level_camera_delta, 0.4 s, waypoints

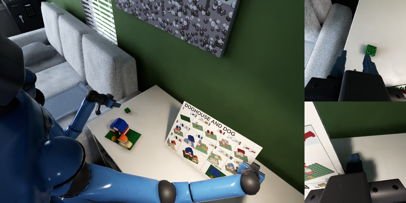R 471 843 379, 52 64 57, 74 0 -67, 0. L -248 901 853, 44 77 47, 73 1 -68, 41. Base. Camera 978, 0 72 70, 100 0 0

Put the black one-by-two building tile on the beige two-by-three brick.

R472500526500500501501 L500500500500500500500 B500500500
